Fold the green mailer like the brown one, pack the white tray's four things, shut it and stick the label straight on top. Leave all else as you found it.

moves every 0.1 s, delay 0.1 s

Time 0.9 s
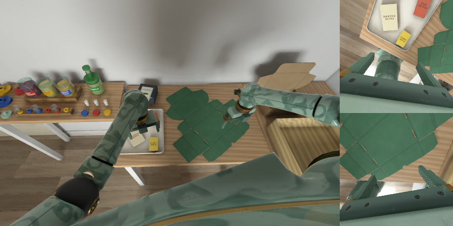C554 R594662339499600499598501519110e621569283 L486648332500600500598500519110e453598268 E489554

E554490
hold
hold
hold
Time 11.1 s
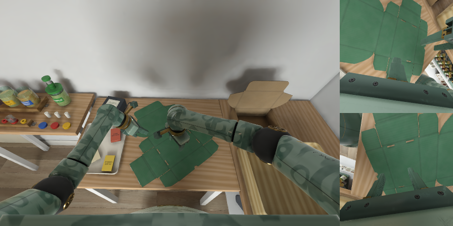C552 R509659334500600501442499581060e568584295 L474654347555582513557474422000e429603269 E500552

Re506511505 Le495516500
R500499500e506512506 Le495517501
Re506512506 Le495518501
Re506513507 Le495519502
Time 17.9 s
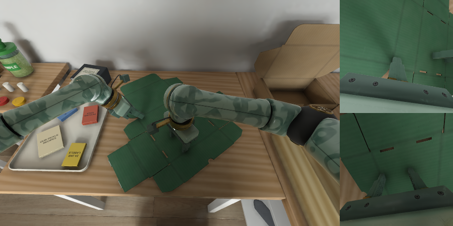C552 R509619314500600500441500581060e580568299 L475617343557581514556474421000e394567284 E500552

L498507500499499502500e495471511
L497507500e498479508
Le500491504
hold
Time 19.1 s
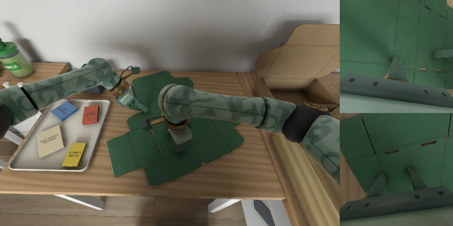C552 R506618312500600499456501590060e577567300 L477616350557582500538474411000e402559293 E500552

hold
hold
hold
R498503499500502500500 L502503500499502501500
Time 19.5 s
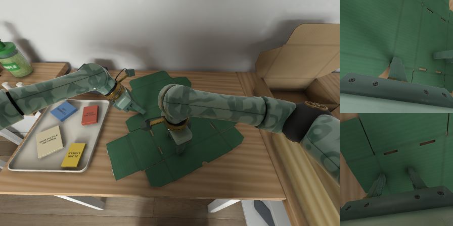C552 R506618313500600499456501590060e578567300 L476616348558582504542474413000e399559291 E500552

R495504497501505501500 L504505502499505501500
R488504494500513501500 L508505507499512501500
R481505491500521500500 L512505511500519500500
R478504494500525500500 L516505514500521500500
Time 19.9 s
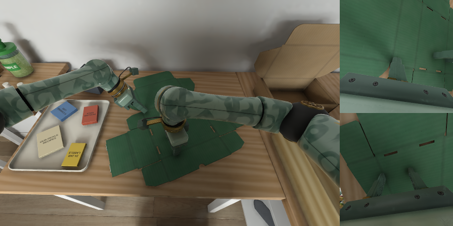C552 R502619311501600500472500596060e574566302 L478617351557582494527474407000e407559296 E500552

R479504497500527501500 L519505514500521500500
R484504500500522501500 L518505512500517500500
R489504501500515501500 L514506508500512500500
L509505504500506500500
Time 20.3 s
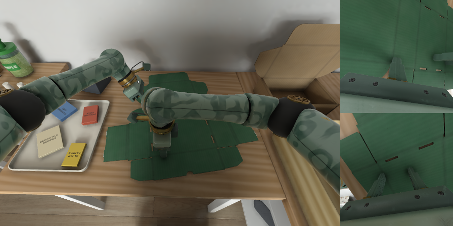C552 R496619311500600500503500600060e568564303 L484617356553582479503474404000e425559303 E500552

R497504500 L505505501500502500500
hold
hold
R496506500 L502505501
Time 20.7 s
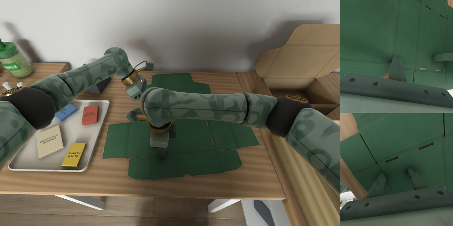C552 R495619310500600500505500600060e568564303 L485617356553582478501474404000e427559303 E500552

R494507501 L502506501
R490507502 L501506503
R487507503 L500506504
R487507503 L499506504
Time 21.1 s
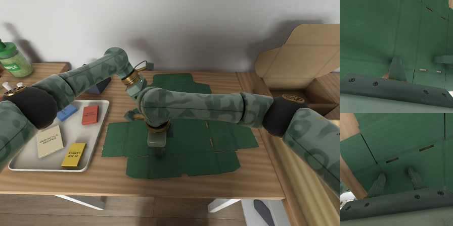C552 R492619311500600500505500600060e564564303 L485617357553582478501474404000e429559304 E500552

R489507502 L499506503
R492507502 L499506503
L499506502
hold
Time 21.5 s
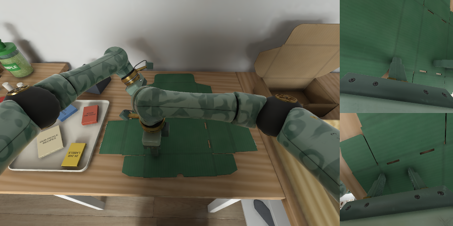C552 R490619312500600500505500600060e562564304 L485617358553582478501474404000e430559304 E500552

hold
R498500500 L499508501
R498494497e501500500 L499509501
R499489484501500501500
R503489468502499501500
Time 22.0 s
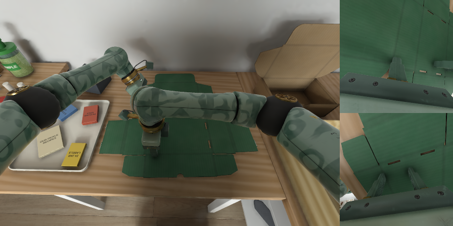C552 R490617310500600500505500600060e563564304 L486617358554581478500473404000e430559304 E500552

R509491457504497500500
R514494454506495499500
R512505468505496499500
R506516486502497500500e503514494
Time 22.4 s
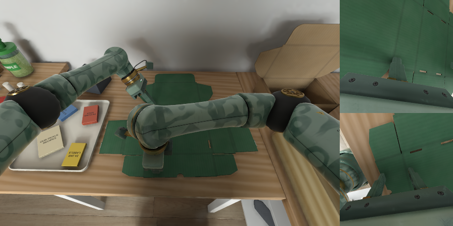C552 R494614292500600508500492600060e565561305 L485617358554581478501473404000e430559304 E500552

R502518496e502517493
R501513500e501512495
R500507501
hold
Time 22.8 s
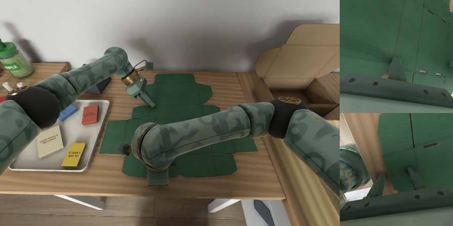C552 R495619290499600508498492600059e566566303 L485617358554581478501473404000e430559304 E500552

hold
R501504505 L499510501
R501501508
R501501512
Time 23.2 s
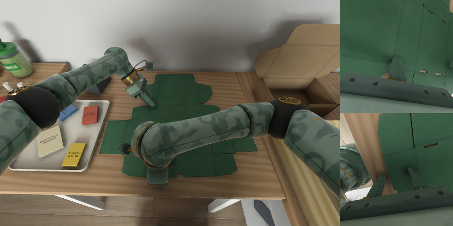C552 R495619290499600507498493600061e566565303 L485617358554581478501474404000e430559304 E500552

R500501512
R500501509
R500501506
hold
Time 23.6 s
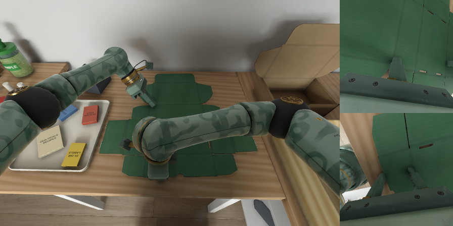C552 R495619293499600507498493600061e567565303 L485617358554581478501474404000e430559304 E500552

hold
R500501507
R500500508
R500497508501501500500
R500492507500501500500
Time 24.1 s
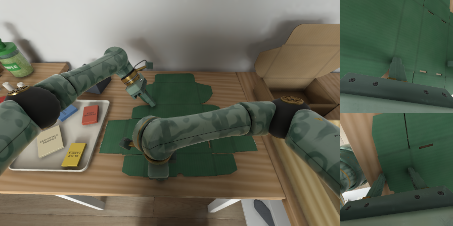C552 R495619293499600507498493600062e567565303 L485617358554581479501474403000e430559304 E500552

R500487507498500500500
R500482507495500500500
R500476510491500500500
R499471513488500500500
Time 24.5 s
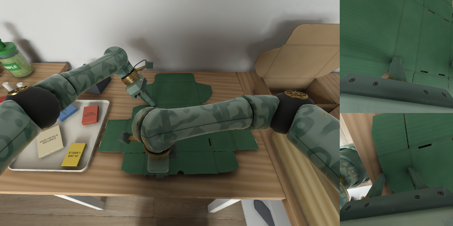C552 R495613294500600499498501600061e567559305 L485617358554581479501474403000e430559304 E500552

R500468516486501500500e501481506
R500469518486501500500e500482505
R499476517489501500500e499485504
R499484514494501500500
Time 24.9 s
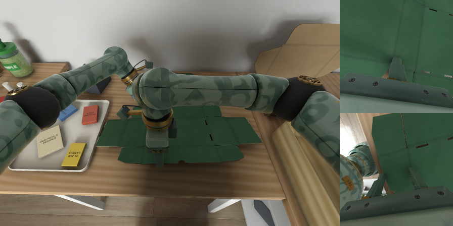C552 R495599298501597476498524597062e567552307 L485617359554581479501475403000e430559304 E500552

R499492510498500500500
hold
hold
hold
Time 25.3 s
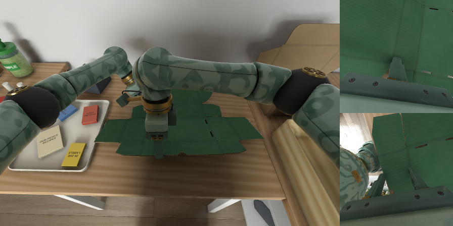C552 R495596299501596471497529596062e566550308 L485617358554581479501475403000e430559304 E500552

R500507503506501501500
R500515499512501501516
R500525495521501500500
R500532493527501500526
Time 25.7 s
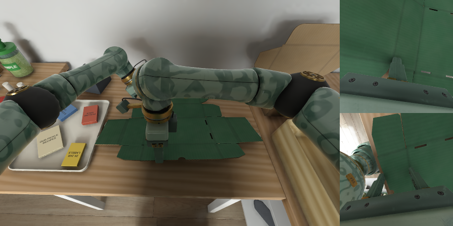C552 R495602298500599487498513599078e567553307 L485617358554581479501474403000e430559304 E500552

R499532490527500500500e494518495
R499526494523500501500
R499514502514500501500
R500501510506500500500
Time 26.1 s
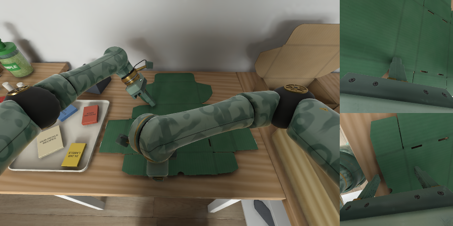C552 R495613295499598520499480598090e565559305 L485617358554581479501474403000e430559304 E500552

R500489513
R500481512500500500491
R500473512
R500466512499500500476
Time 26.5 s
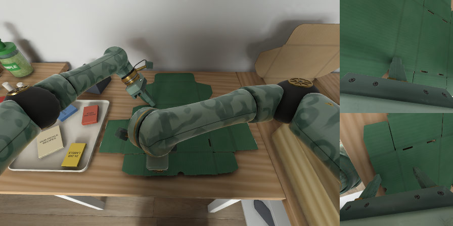C552 R495606300499598521499479598081e566553307 L485617358554581479501474403000e430559304 E500552

R499459515e501470506
R500456519500500500478e502469504
R500457521e502469503
R500460523500500500487e502472502
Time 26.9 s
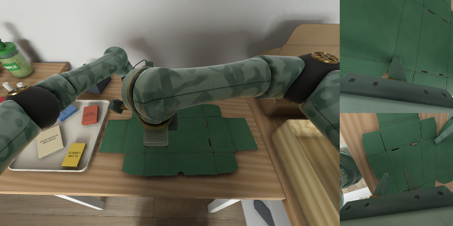C552 R495587307499598521499479598039e567539309 L485617358554581479501474403000e430559304 E500552

R500466526498500500500e502479501
R500471528495500500474e500484500
R500477531494500500500e498490500
R500483534493500500500e494494500
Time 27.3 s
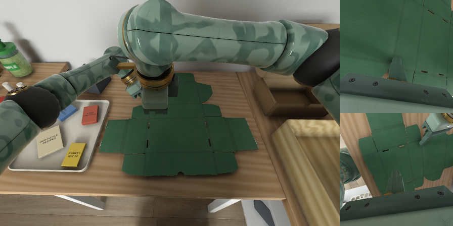C552 R495574319499599515499485599000e567532309 L485617358554581479501474403000e430559304 E500552

R500488540495500499500e491498500
R500491544497500499500e487501500
R500497544
R500502543500500500500
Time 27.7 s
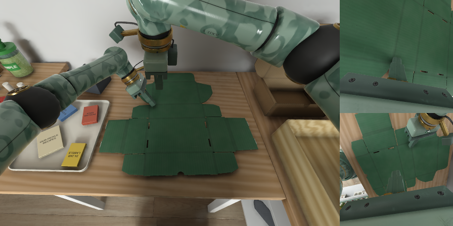C552 R494570337500600508498492600000e561532309 L485617358554581479501474403000e430559304 E500552

R500504534
R500504522
R500502511
hold
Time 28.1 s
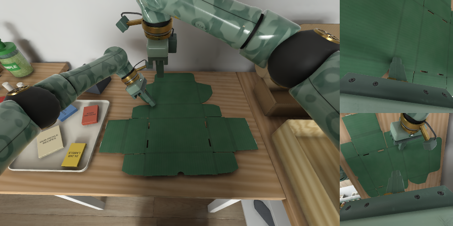C552 R494571347500600508498492600000e557533309 L485617358554581479501474403000e430559304 E500552

R499501501
hold
R500501500500500500540
R500505495500500500540
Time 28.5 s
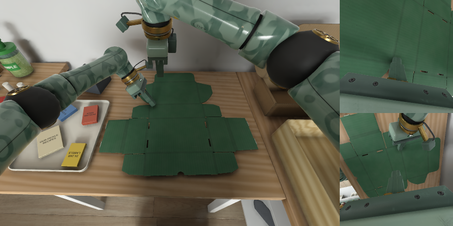C552 R494571347500600509498491600013e557534309 L485617358554581479501474403000e430559304 E500552

R500510487500500500540
R500518475500500500520
R500526463
R500532455500500500500
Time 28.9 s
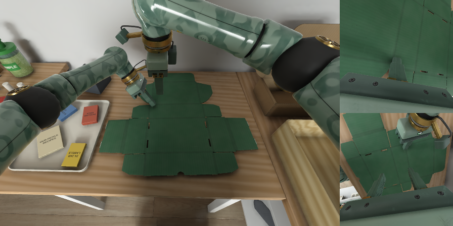C552 R494578336500600510498490600060e562538309 L485617358554581479501474403000e430559304 E500552

R499535450500500500500e514522498
R499535448500500500500e510524497
R499536447500500500500
R500536448
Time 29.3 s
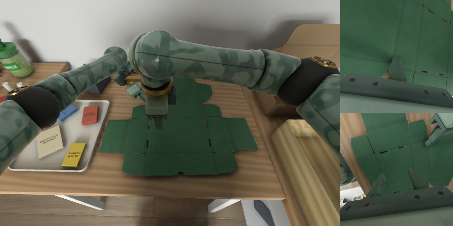C552 R494593314500599511498489599060e567547308 L485617358554581479501474403000e430559304 E500552

R500536449500499500500
R500536455e495525495
R500536463e494528493
R500534476e496527492
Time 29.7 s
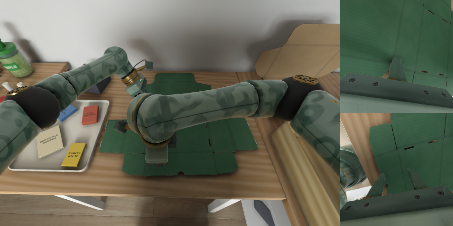C552 R495609295500599512498488599060e566557306 L485617358554581479501474403000e430559304 E500552

R500530486e498524491
R500522494
R500514499500500500500
R500507501
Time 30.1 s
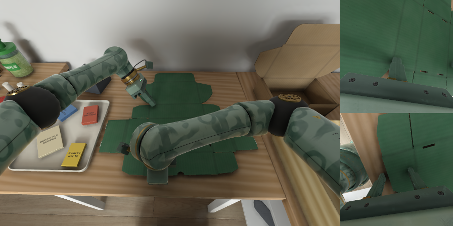C552 R495618291500599511498489599060e565565303 L485617358554581479501474403000e430559304 E500552

R500504501
hold
hold
R500503505
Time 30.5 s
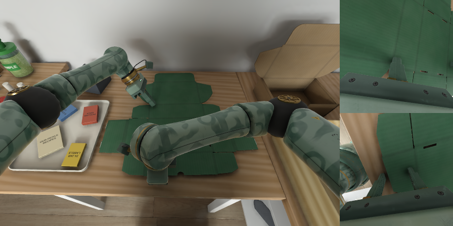C552 R495618291500599511498489599060e565565303 L485617358554581479501474403000e430559304 E500552

R500501508
R500499512
R500496513
R500491509503500500500
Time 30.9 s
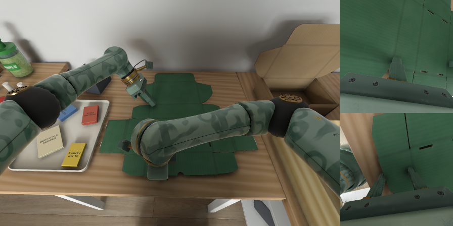C552 R495618293500599510497490599062e566564303 L485617358554581479501474403000e430559304 E500552

R500487510505500500500
R499485511506501500500
R499483512507501500500
R499485513507500501500
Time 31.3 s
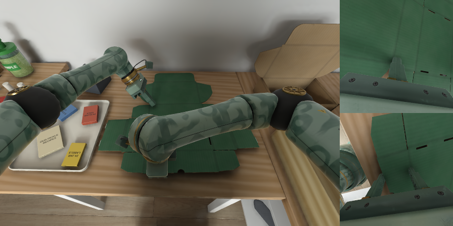C552 R495612295500599515497485599063e565558306 L485617359554582480501475403000e430559304 E500552

R500489513506500501507
R500494512505501500500
hold
hold
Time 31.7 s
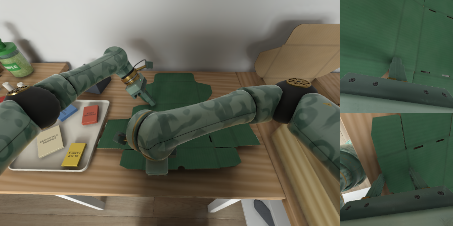C552 R495609295500598518497482598064e565556306 L485617359554582480501475403000e430559304 E500552

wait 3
R499494512e502498501
R499486513505501500505e500492502
R499477516507501501500
R499469519508501501490
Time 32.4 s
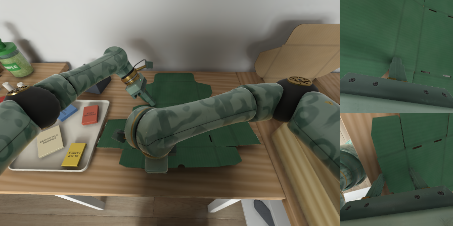C552 R495605296500598519497481598062e564552307 L485617359554582480501475403000e430559304 E500552

R500465523509501500491
R500464525510501500489
R500465524509500500500e501473503
R500466525507500500490e502478501
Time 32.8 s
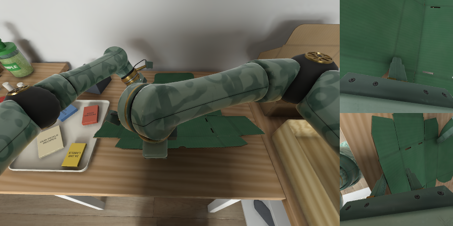C552 R495590304499596529498471596044e565539309 L485617359554581480501475403000e430559304 E500552

R500470527501500500500e505484500
R500474527495501500496e505490500
R500482521493500500500e503494500
R500488515495500500500e501496500
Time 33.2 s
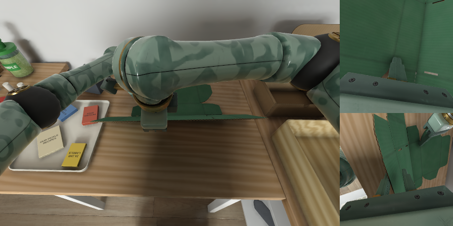C552 R494578314500596527498473596031e566534309 L485617359554581480501475403000e430559304 E500552

R500494508e500498500
hold
hold
hold
R500497505495500500494
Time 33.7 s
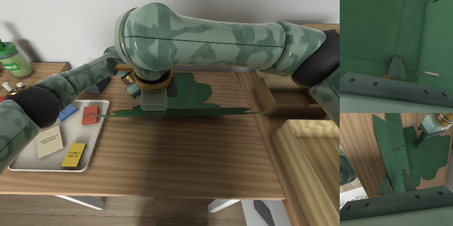C552 R494576317500597524498476597031e566533309 L485617359554581480501475403000e430559304 E500552

R500494512491500500470
R500491522491500500500
R500489529492500500500
R500490537494501500500
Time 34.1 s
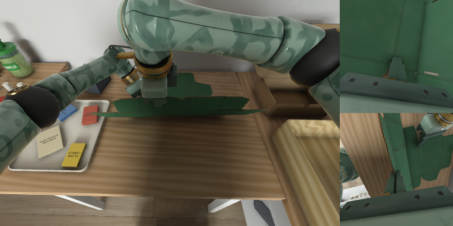C552 R494573323500599513497487599003e565532309 L485617359554581480501475403000e430559304 E500552

R500494542496501500500
R501498543e484508500
R501502541
R501504532
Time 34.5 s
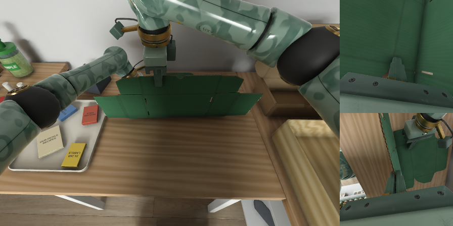C552 R494570340500600506497494600003e558534309 L485617359554581480501475403000e430559304 E500552

R502503522
R502502512
hold
hold
